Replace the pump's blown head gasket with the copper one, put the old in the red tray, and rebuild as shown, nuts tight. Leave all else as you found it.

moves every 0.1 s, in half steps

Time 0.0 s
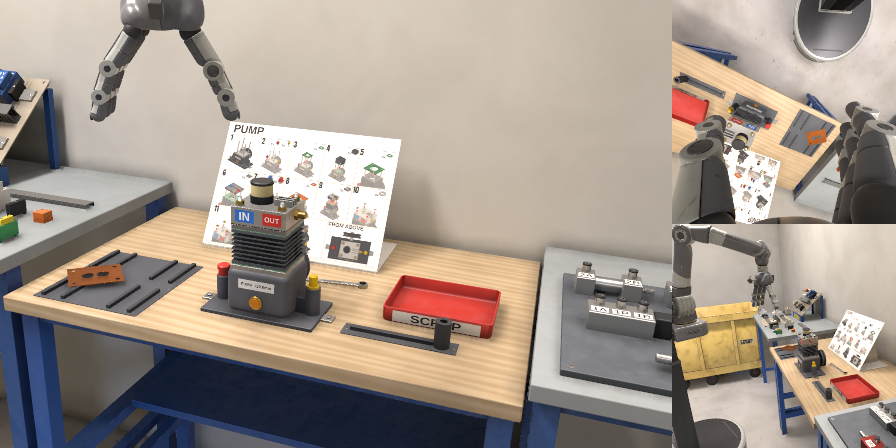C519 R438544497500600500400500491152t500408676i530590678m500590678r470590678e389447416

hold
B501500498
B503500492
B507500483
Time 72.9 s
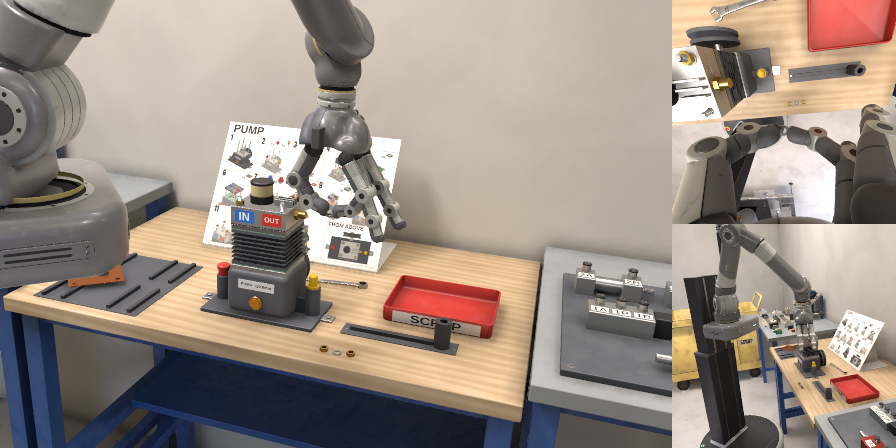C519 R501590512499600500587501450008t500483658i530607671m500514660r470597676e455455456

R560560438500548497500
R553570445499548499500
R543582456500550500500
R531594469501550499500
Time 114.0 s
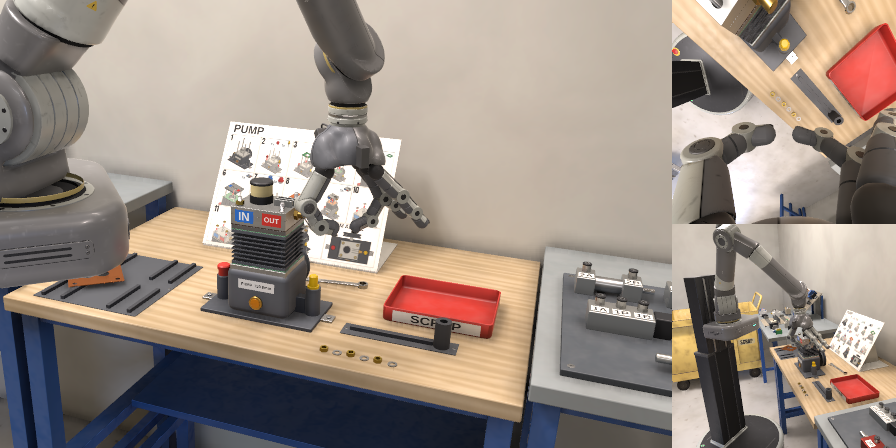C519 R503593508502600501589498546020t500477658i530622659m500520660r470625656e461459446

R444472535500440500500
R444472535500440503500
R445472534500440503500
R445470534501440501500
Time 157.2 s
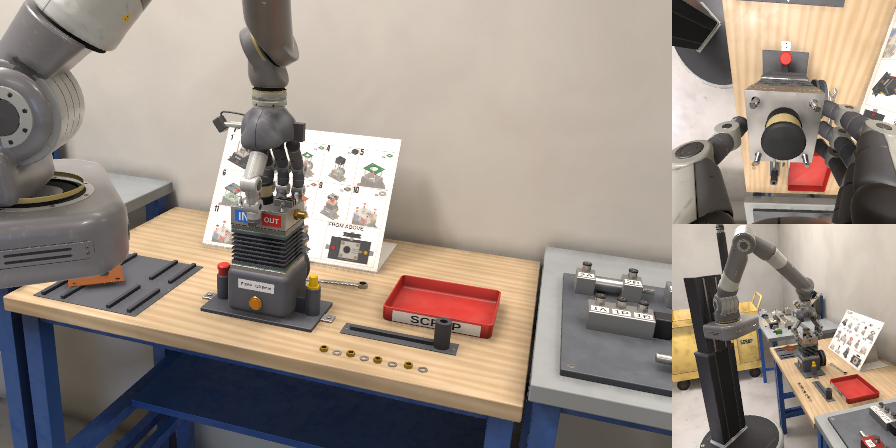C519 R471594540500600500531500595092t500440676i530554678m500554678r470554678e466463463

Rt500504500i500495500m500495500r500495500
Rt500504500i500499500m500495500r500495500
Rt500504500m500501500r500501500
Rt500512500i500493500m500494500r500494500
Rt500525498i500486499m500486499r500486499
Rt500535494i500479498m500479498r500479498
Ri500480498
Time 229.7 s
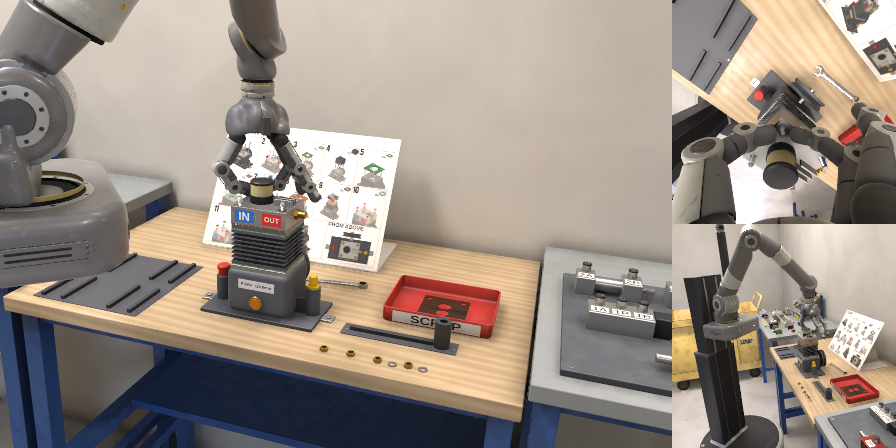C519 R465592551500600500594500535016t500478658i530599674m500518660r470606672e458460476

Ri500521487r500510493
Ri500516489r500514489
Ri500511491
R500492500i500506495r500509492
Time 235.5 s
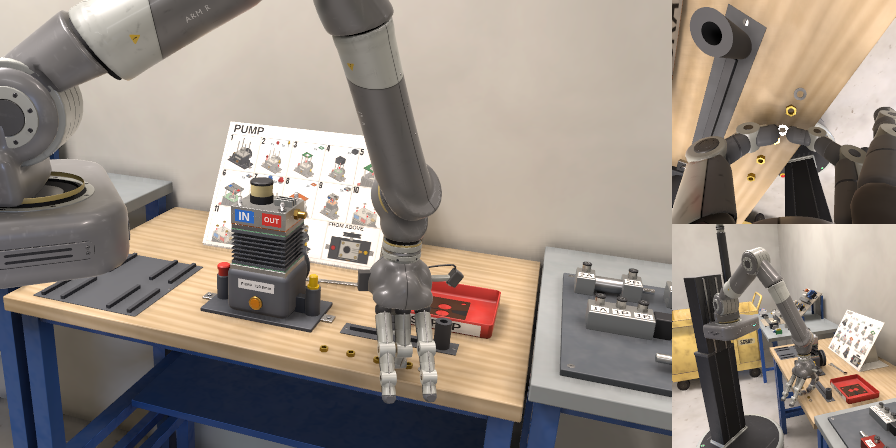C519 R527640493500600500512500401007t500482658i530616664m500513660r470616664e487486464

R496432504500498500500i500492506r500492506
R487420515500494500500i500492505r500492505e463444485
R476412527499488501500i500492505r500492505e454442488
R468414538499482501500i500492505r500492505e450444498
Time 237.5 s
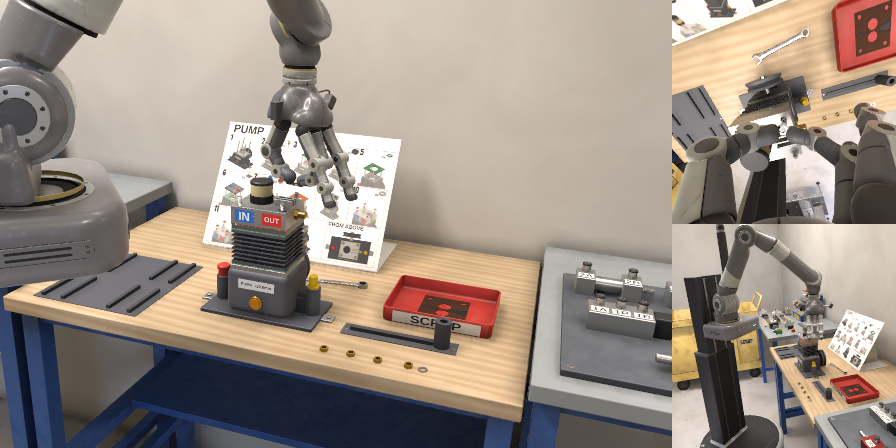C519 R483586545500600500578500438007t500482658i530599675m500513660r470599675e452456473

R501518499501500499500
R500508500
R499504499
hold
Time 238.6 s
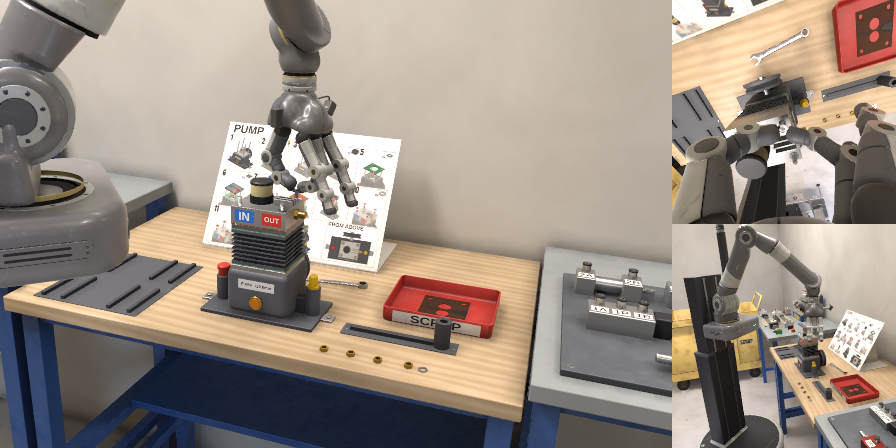C519 R484588545500600500578500438007t500482658i530599675m500513660r470599675e453457474

R500508500
R500508500
R499508499
R499508499
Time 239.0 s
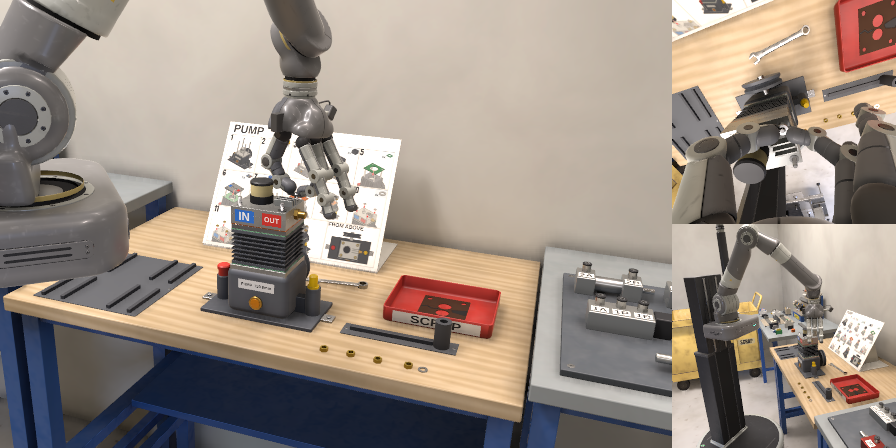C519 R484590544500600499578500438007t500482658i530599675m500513660r470599675e454458475

R500510500
R500510500
R500510500
hold
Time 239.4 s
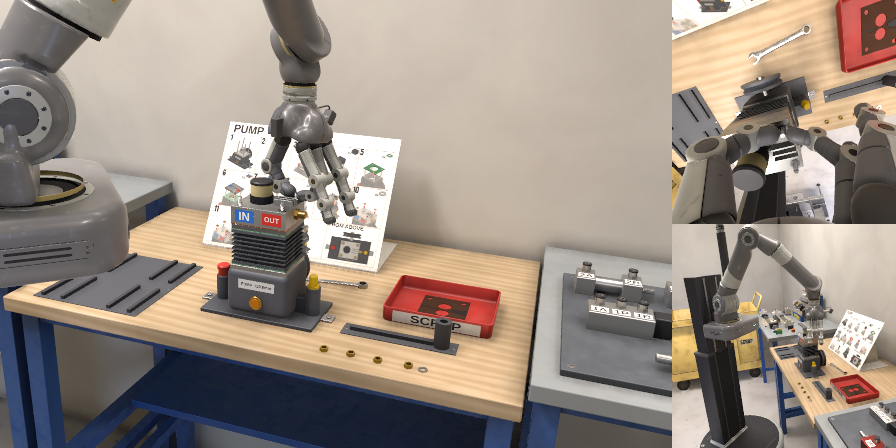C519 R484592545500600500578500438007t500482658i530599675m500513660r470599675e455458475

hold
hold
Rt500502499m500497499
Rt500500499m500499500
Rt500498500m500502500
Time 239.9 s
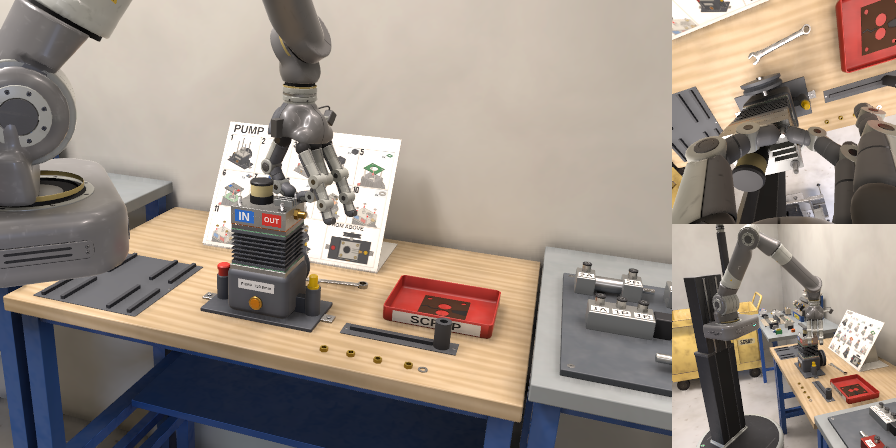C519 R484592545500600500578500438008t500482658i530599675m500513660r470599675e455459475

Rt500497500m500503500
Rt500495500i500502499m500506500r500502499
Ri500513492m500507500r500513492
Ri500518488r500514491
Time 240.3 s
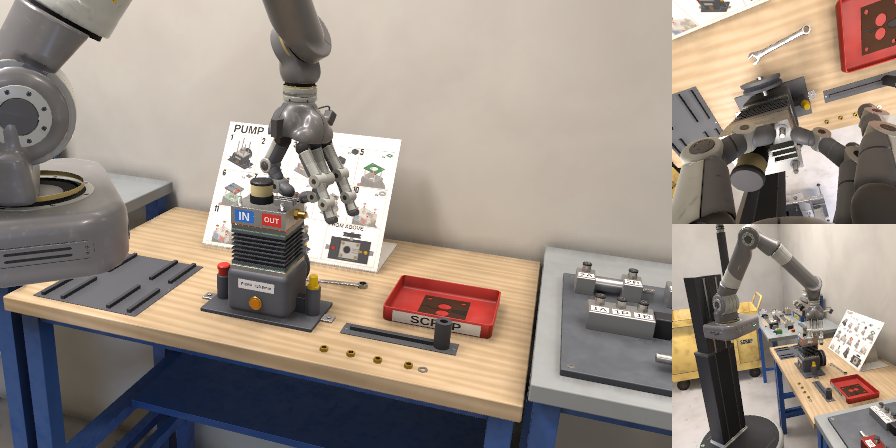C519 R484592545500600500578500438018t500478658i530607671m500519660r470606671e456459475

Ri500518487r500514491
Ri500513490r500513490
Rr500511491
R500492500i500504496
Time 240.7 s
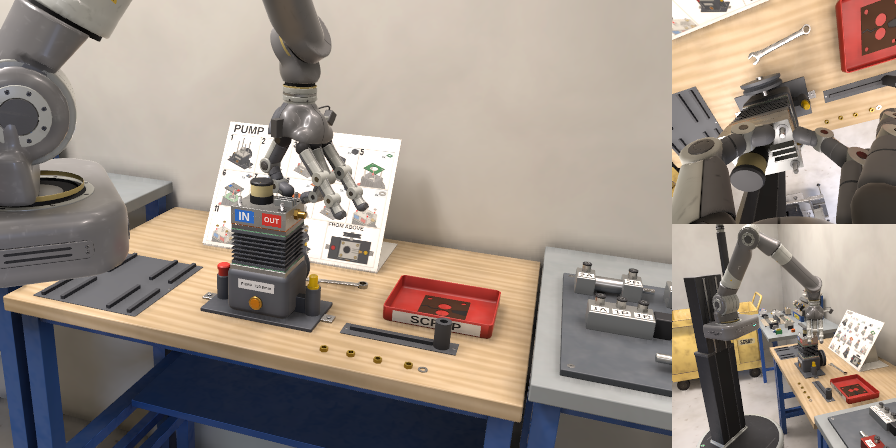C519 R484592545500600499578500438021t500477658i530623659m500521660r470622659e455459475

R500474500i500502498
R501452499r500502498
R505434494500502500500
R520444478500508500500
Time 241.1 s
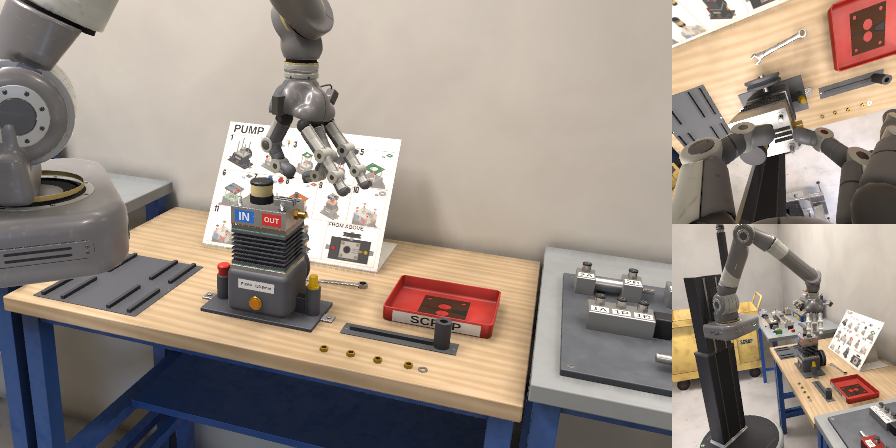C519 R485581543500600500577500437021t500477658i530624657m500521660r470624657e450455472

R546476455500518500500e496492469
R562516441500524500500
R564550439501524501500
R558568442500524500500
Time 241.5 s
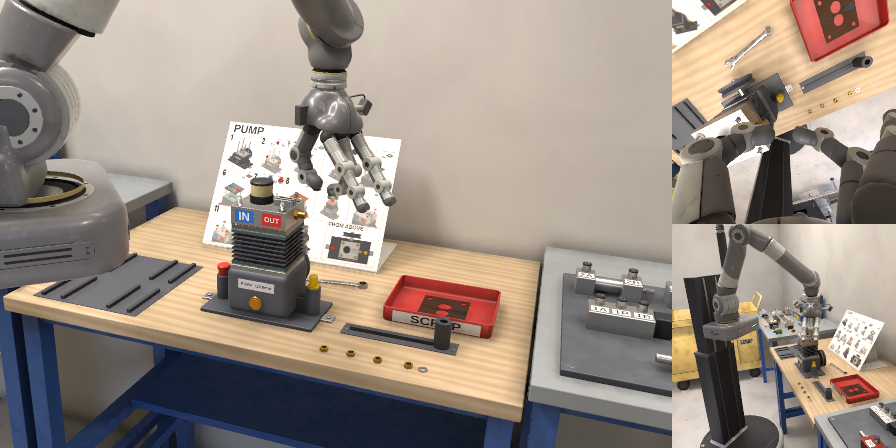C519 R498586531500600500565501424021t500477658i530624657m500521660r470625657e453455467

R558572442500524500500
R558570442500524500500
R558570439499524499500
R558570442499524499500e551536492
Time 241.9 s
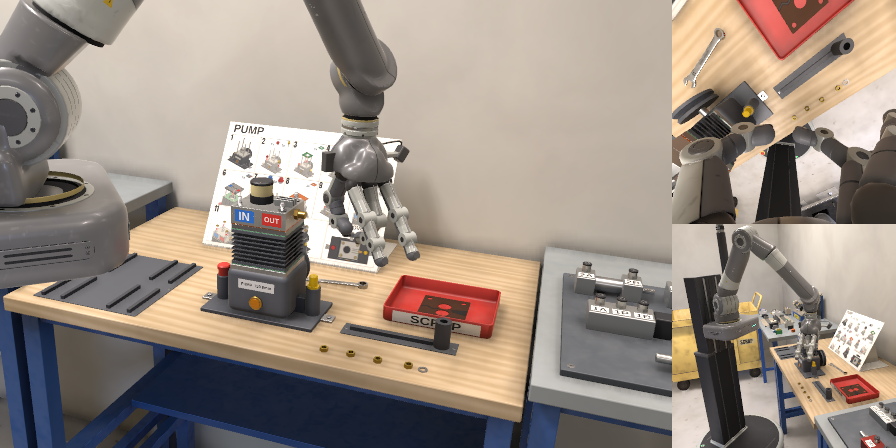C519 R510602517499600500550500413021t500477658i530624657m500521660r470625657e463462466

R557570444500524497500e552540488
R560570441500522497500e550540489
R558570442501522499500
R558570442501524499500
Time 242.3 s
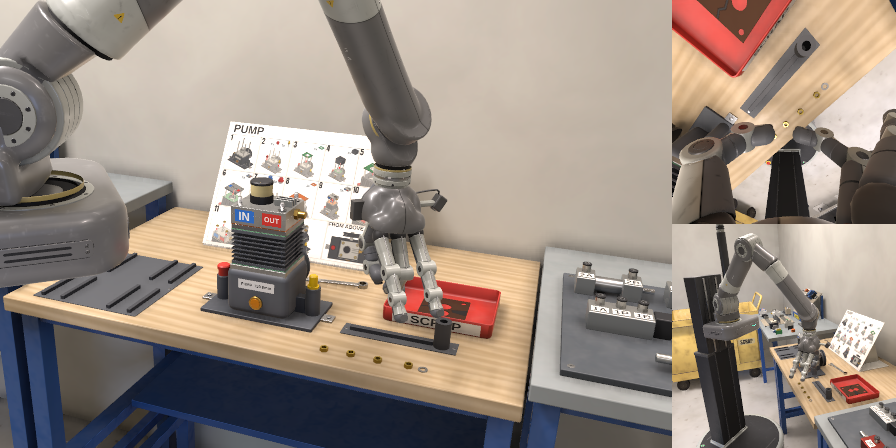C519 R523618504499600500534501406021t500477658i530624657m500521660r470625657e476472463

R558570442499524499500
R556564445499522499500
R547558451500520497500
R538548461500516497500
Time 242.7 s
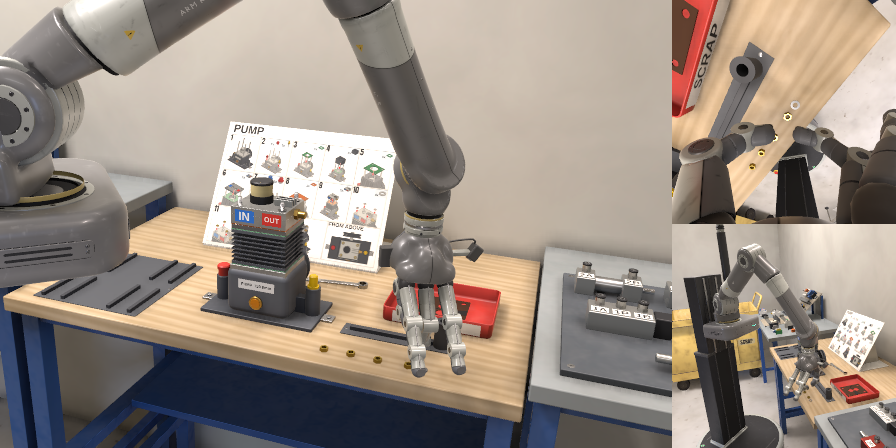C519 R535633492499600500518500402021t500477658i530624657m500521660r470625657e485483460

R527534473501512499500
R516524485501508499500
R507518493499504499500
R503510497499502499500
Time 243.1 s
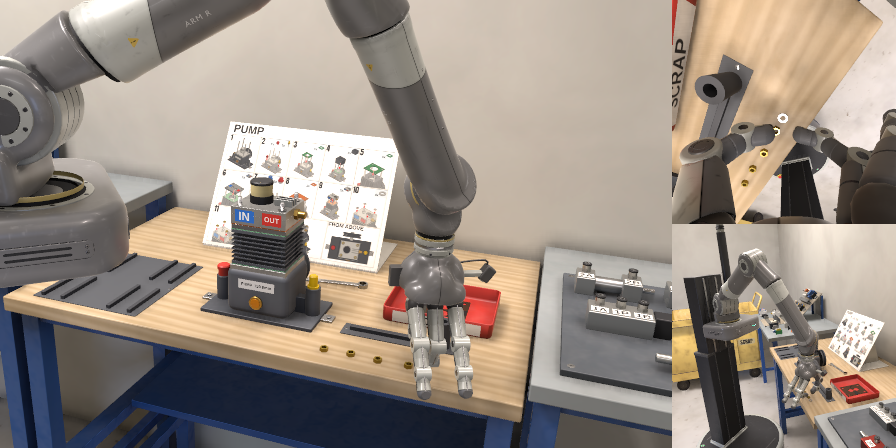C519 R538638489500600500512500401021t500477658i530624657m500521660r470625657e489488460

R500504500
hold
hold
hold
hold
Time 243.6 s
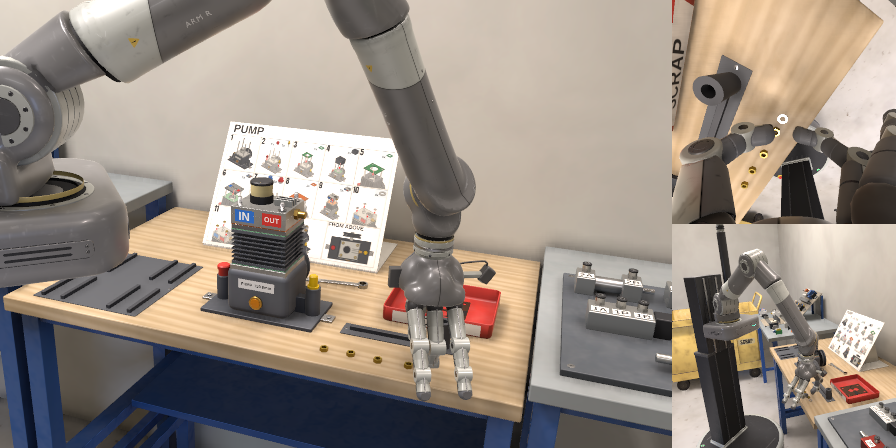C519 R538638489500600500512500401021t500477658i530624657m500521660r470625657e489488460

R500500500
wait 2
R501518501
R504534501e517530499
R504534501
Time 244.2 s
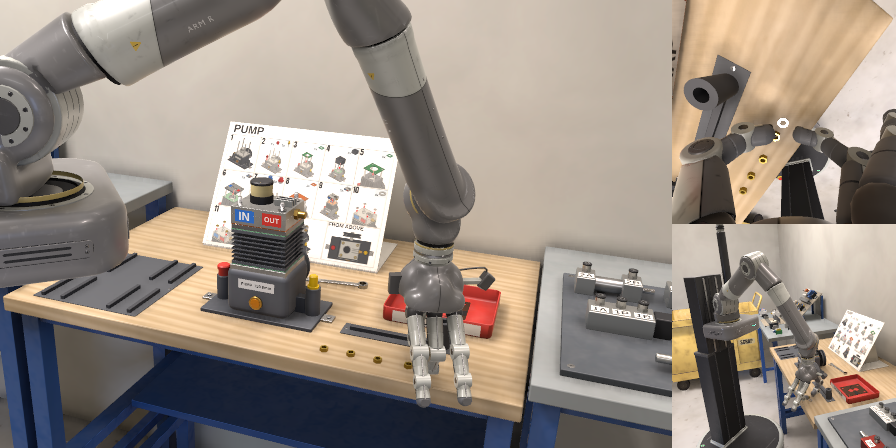C519 R539642490500600500512500401021t500477658i530624657m500521660r470625657e491492460

R501522501
R500510500
hold
hold
Rt500505500m500495500
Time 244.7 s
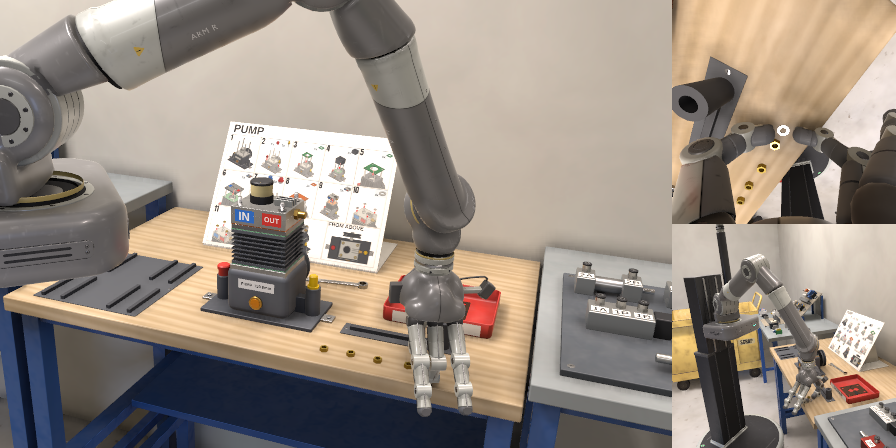C519 R539645490500600500512500401021t500477658i530624657m500521660r470625657e492494460

hold
Rm500495500
Rt500503500m500496500
Rt500503500m500496500
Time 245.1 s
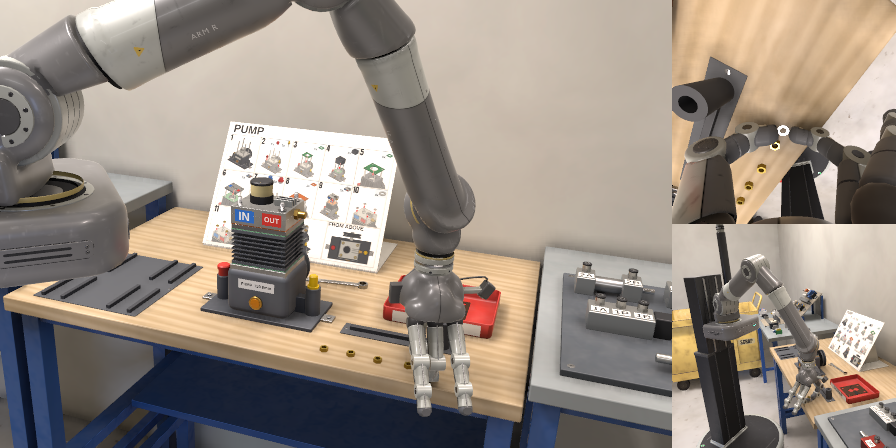C519 R539645490500600500512500401011t500481657i530624657m500515660r470625657e492494460

Rt500503500m500496500
Rt500503500m500496500
Rt500500499m500499500r500499501
Rt500501499i500495504m500496498r500495505
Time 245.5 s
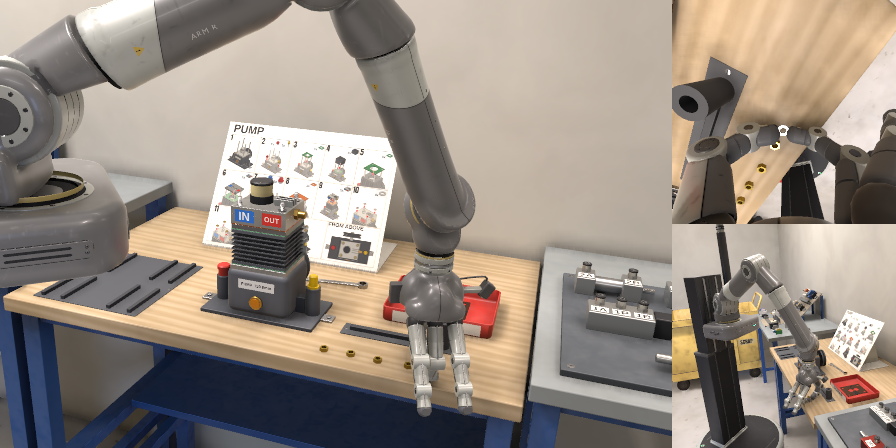C519 R539645490500600500512500401008t500482658i530624657m500513660r470624657e492494460

Rt500502498i500493506m500495497r500493506
R500494500t500504498i500492506m500494497r500493506
R500480500i500492506r500492506
R500458500500488500500i500492506r500492506
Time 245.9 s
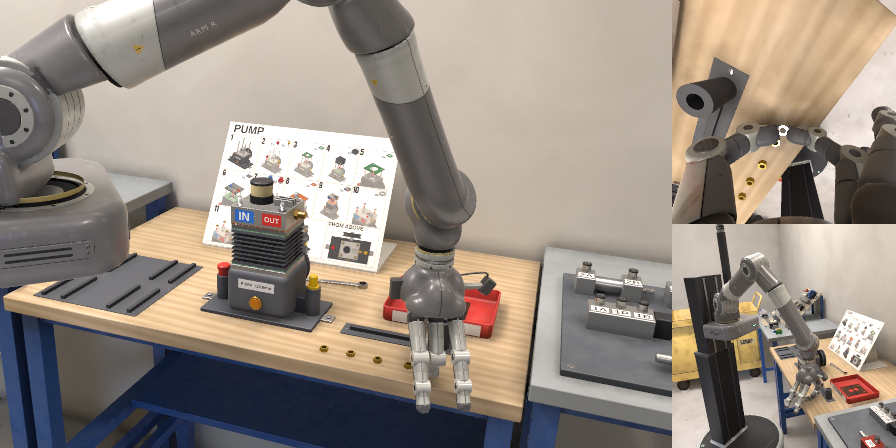C519 R539642490500600500513500401008t500482658i530614665m500513660r470615665e491492460

R500440500500466500500i500492505r500492506
R497432500500450500500i500492505r500492505
R493428505501442501500i500492505r500493504
R488430508500440503500i500492505r500495503
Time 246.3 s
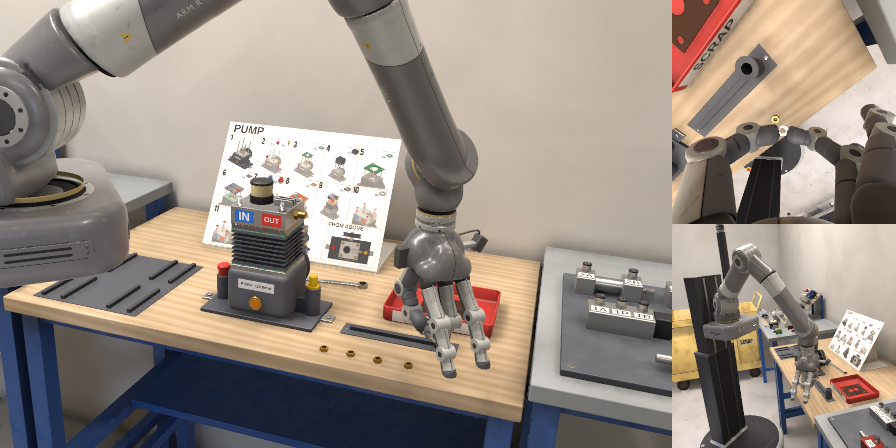C519 R538626490500600500550500414008t500482658i530605671m500513660r470605671e486483455

R475438512499440501500i500492504r500494503e475464474
R466446520500440500500i500493504r500494503
R460450523500438500500i500494503
R454452526499440501500r500495502
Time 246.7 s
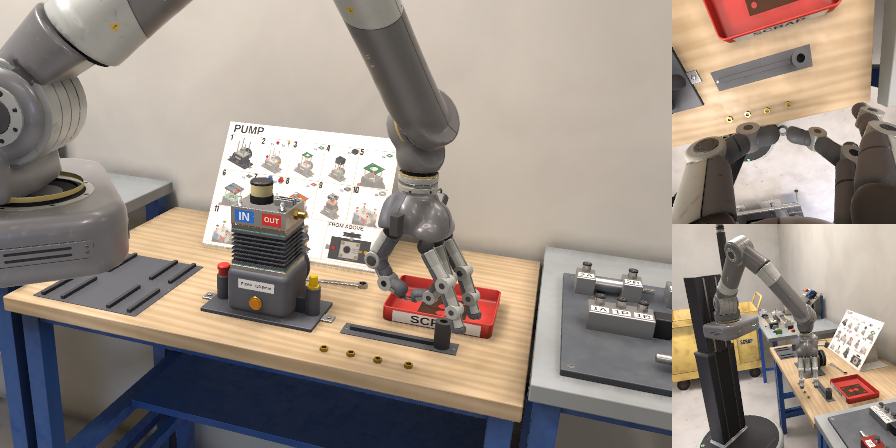C519 R530614495501600500585499447008t500482658i530596676m500513660r470599674e479474450

R449456529500440503500
R446458529500440503500r500496502
R445458531500440500500e471474490
R443458532500440500500
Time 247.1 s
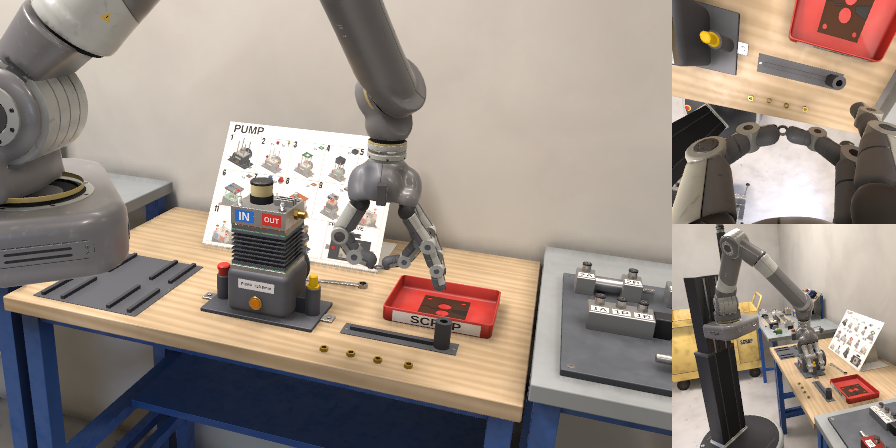C519 R518604502501600500600499491008t500482658i530595676m500513660r470595676e472467449

R443460529500440503500
R445460531500440503500
R445460531500440503500
R443458532499440501500
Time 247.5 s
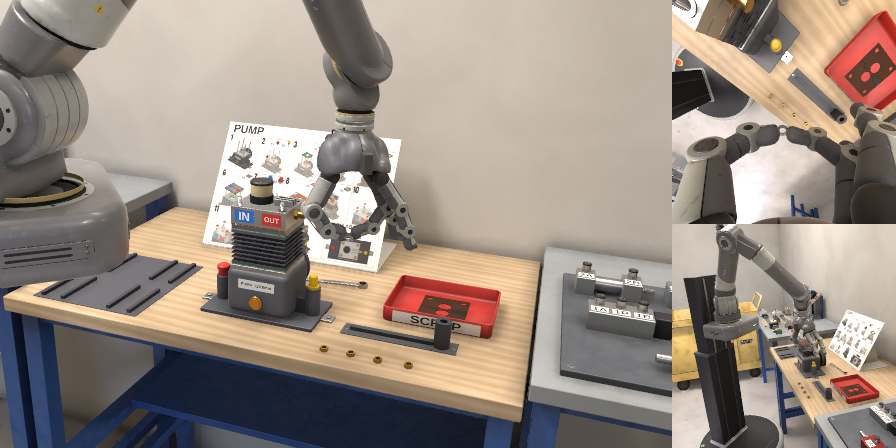C519 R505595509500600500593500538008t500482658i530595676m500513660r470595677e465461448

R443458532500440500500e474482493
R443458532501440501500
R446460529500442503500
R446460532500440503500
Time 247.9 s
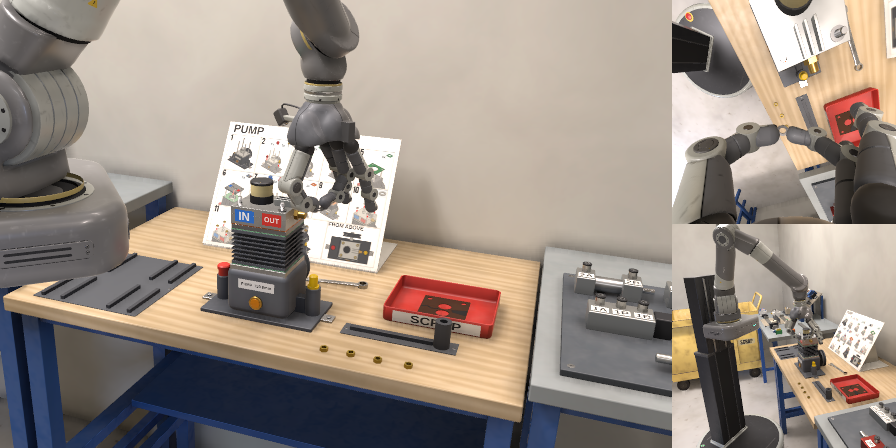C519 R493586516500600500565500576008t500482658i530595676m500513660r470595677e458456447

R443460532499440501500
R443458532500440500500
R445458531501440501500e483492492
R445460531500440503500e490496491
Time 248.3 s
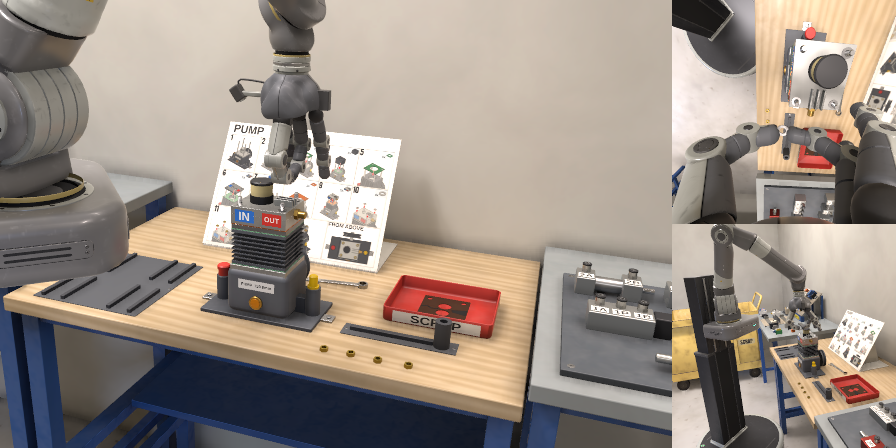C519 R480576524500600500523500597008t500482658i530595676m500513660r470595677e452453446

R446460529499440501500e491496495
R445462531499440501500
R443466532499440501500
R443484532501440501500
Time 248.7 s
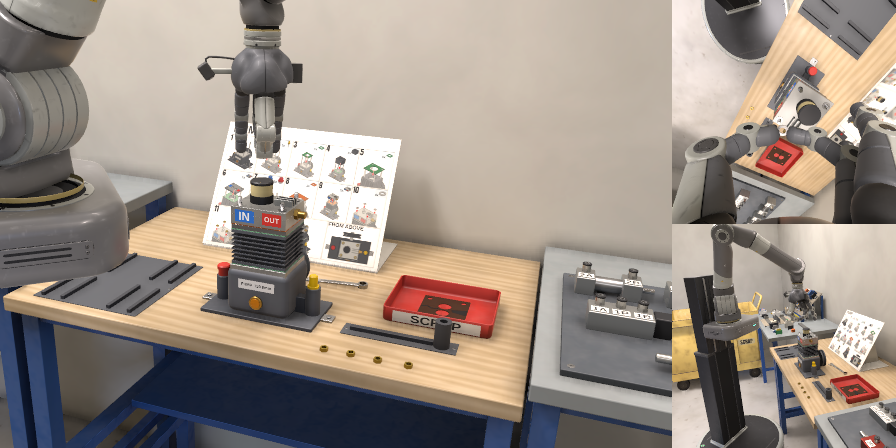C519 R468568531500600500476500597008t500482658i530595676m500513660r470595677e450452446

R445508531501440501500
R454538526500452500500
R473566518500470500500
R486572509501484501500
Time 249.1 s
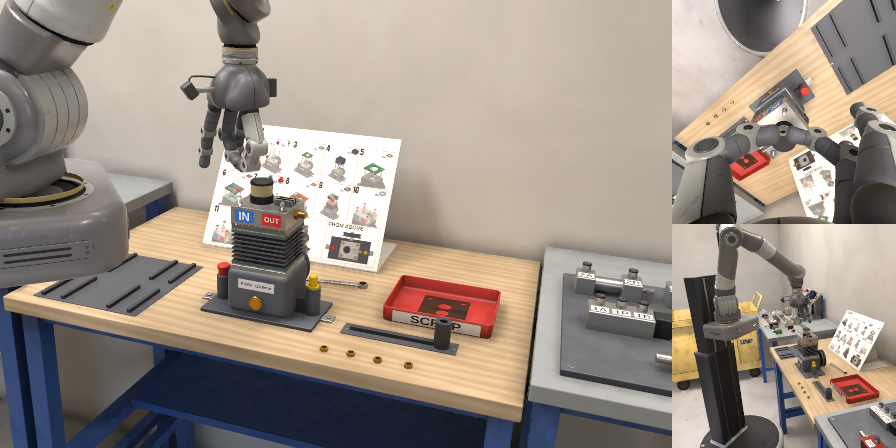C519 R459579536500600499447500584008t500482658i530595676m500513660r470595677e457456452

R496560502e536524522
R499540499
R500524497
R500512500
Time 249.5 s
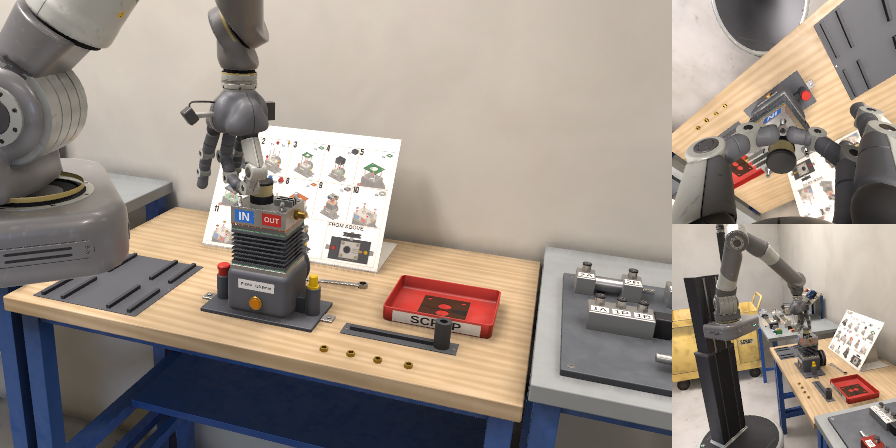C519 R459587536500600500446500584008t500482658i530595676m500513660r470595677e463460456

R500506500
hold
hold
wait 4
R500502500
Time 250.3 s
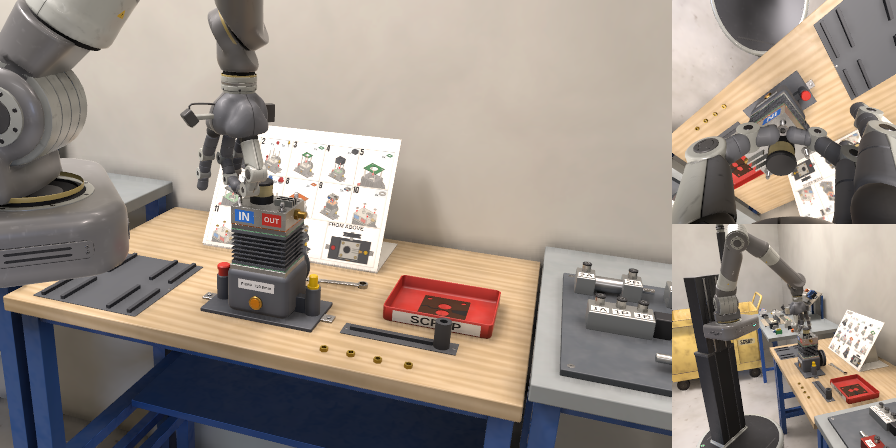C519 R459587536500600500446500584008t500482658i530595676m500513660r470595677e463460456

hold
R500504500
R499506499
R499508499
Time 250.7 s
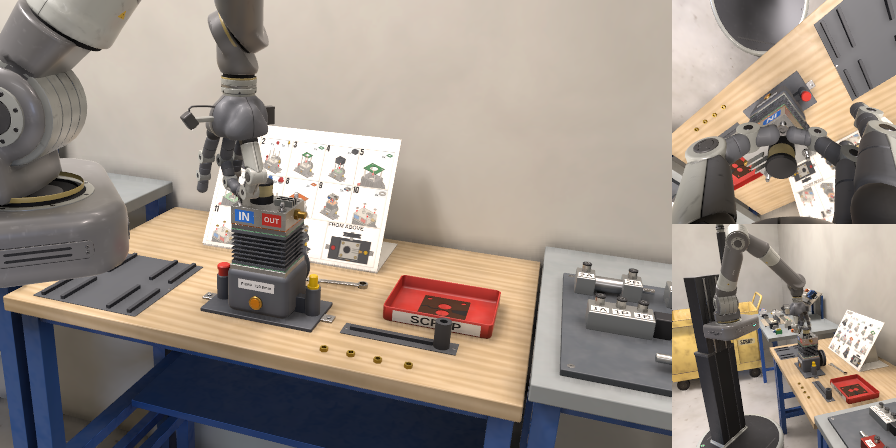C519 R459589536500600500446500584008t500482658i530595676m500513660r470595677e463460456

R500508500
R500510500
R500510500
R500510500
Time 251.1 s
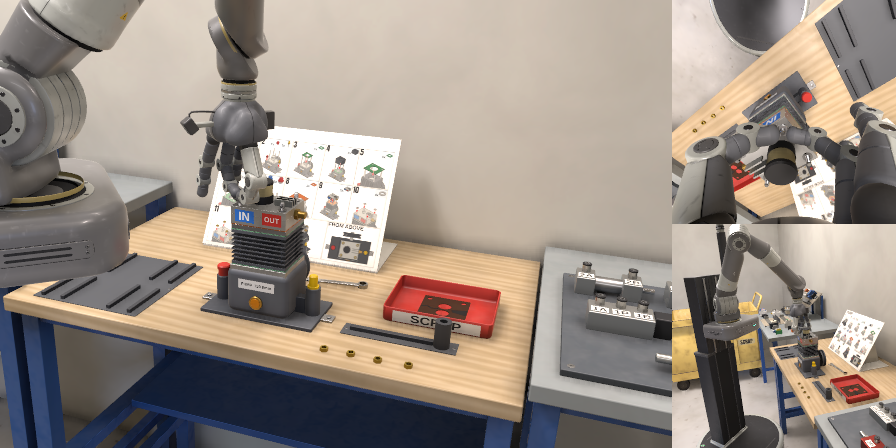C519 R459591536500600500446500584008t500482658i530595676m500513660r470595677e464461458

R500510500
hold
R500502500
hold
hold
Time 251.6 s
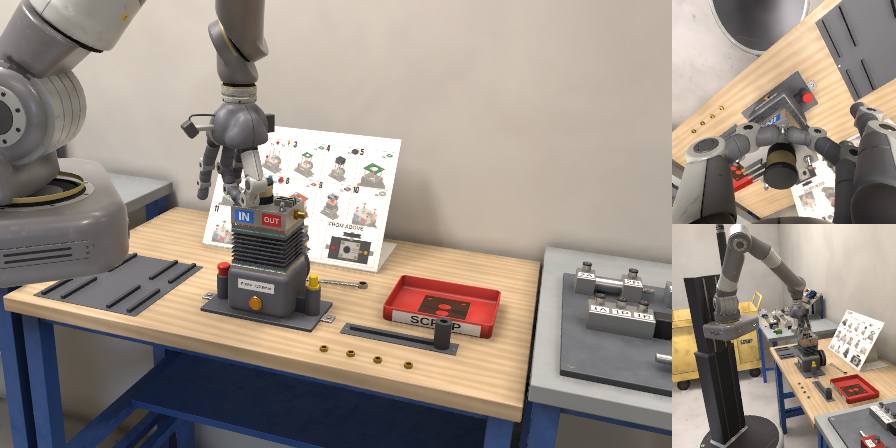C519 R459592536500600500446500584008t500482658i530595676m500513660r470595677e465462458

Rt500502499m500497499
Rt500501500m500499500
Rt500498500m500502500
Rt500497500m500503500
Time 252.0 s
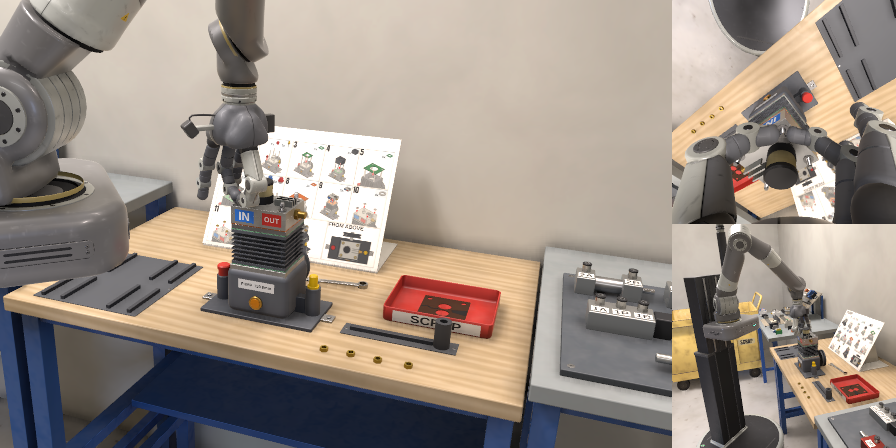C519 R459592536500600500446500584009t500482658i530595676m500514660r470595677e465461458

Rt500495500m500505500
Ri500510495m500506500r500510495
Rt500497500i500517491m500505500r500517491
Ri500522486r500520487
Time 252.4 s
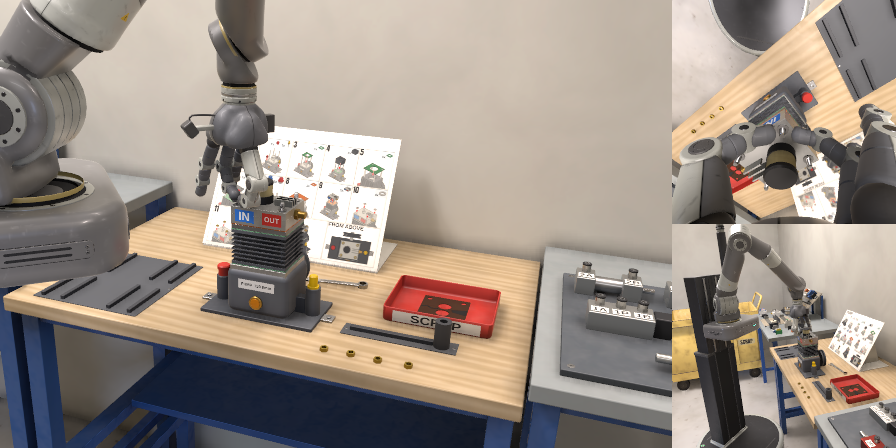C519 R459592536500600500446500584019t500478658i530608670m500520660r470607670e465462458

Rr500518487
Ri500512490r500513490
R500492500i500508494r500508493
R500476500r500504497
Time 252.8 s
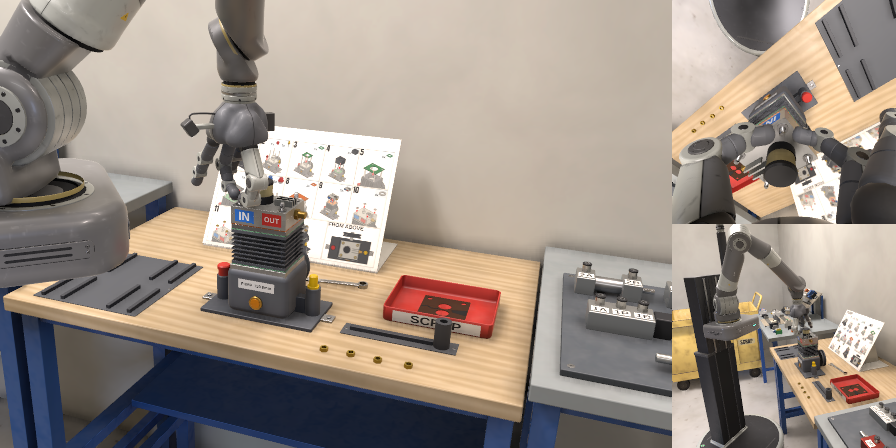C519 R459591536500600500446500584021t500477658i530623658m500521660r470622659e465461458

R503454497497504500500
R505434494499508499500i500501499r500501499
R515432487500522500500e463474458
R533442473499542501500r500501499
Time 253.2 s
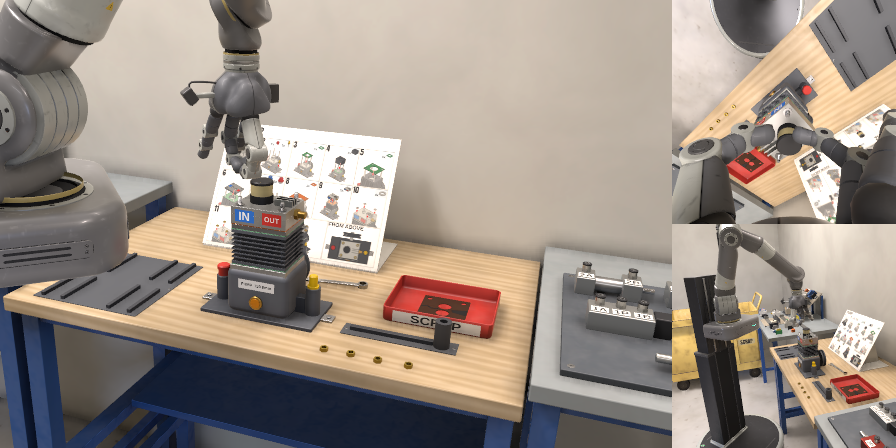C519 R461577534500600500457500590021t500477658i530625657m500521660r470621660e457456451

R545462465499556501500r500503497
R548486462500560500500r500505496
R546504461500562500500
R546514461500562500500r500502498
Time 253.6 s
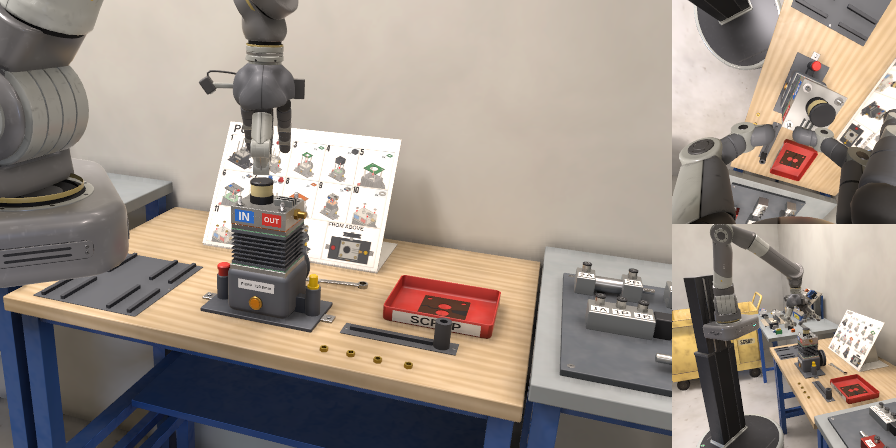C519 R472575525500600500503500600021t500477658i530625657m500521660r470625657e449452446

R548518462500562500500
R548520462500560500500
R546520461499560499500e500500497
R546520461499560499500
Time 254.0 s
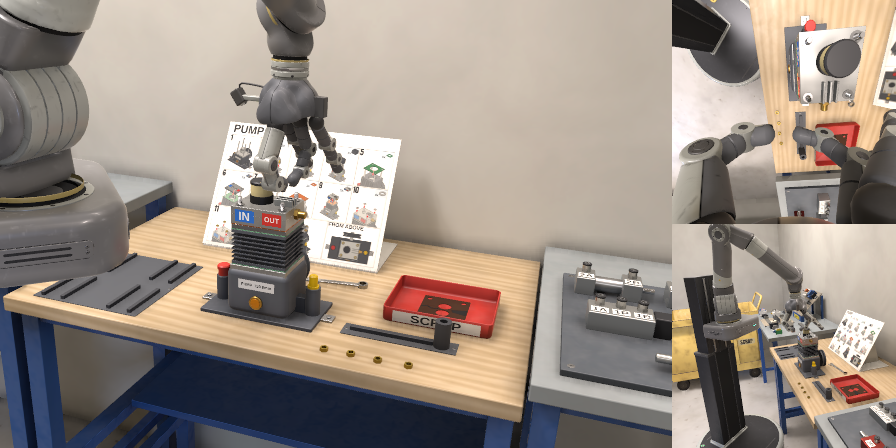C519 R482579516500600500549500587021t500477658i530625657m500521660r470625657e448451445

R544520464500560500500
R541522467500560500500
R538526470499560499500
R534530472499560499500
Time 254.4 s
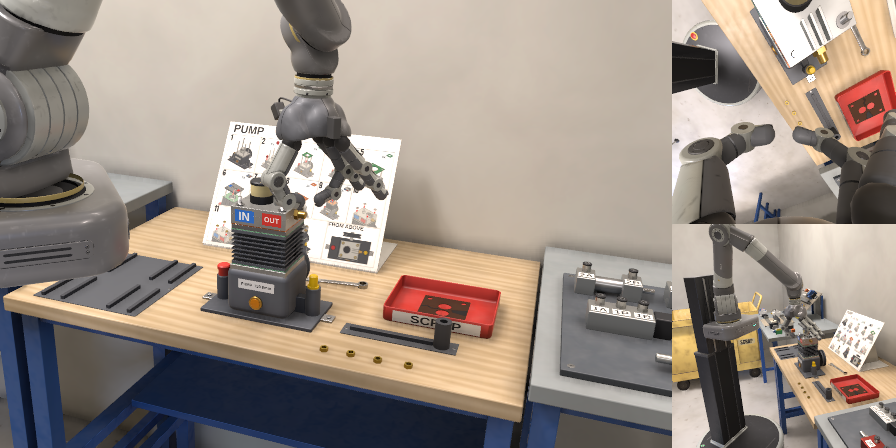C519 R491585509499600500584501555021t500477658i530625657m500521660r470625657e450452446

R529534475499560499500
R525538479500560497500e522512506
R520542484501560499500
R518546486500560500500
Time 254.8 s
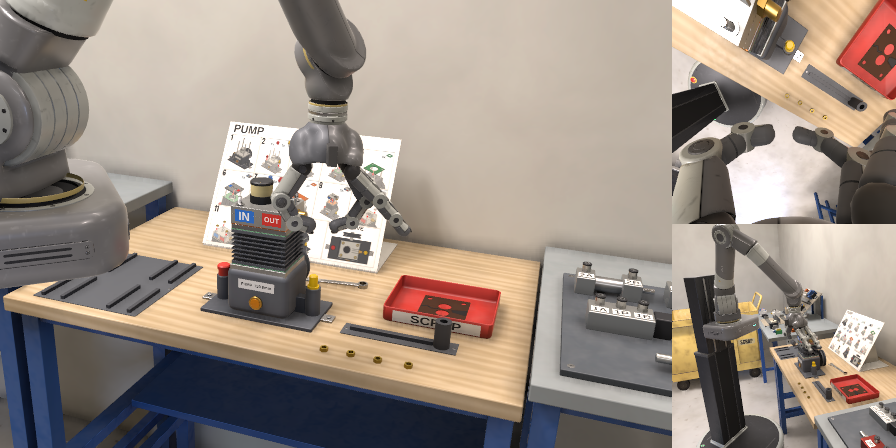C519 R497594504499600500599501510021t500477658i530625657m500521660r470625657e455455447

R514548488499562499500
R510552492499562499500
R504556496501560499500
R503560497501560499500
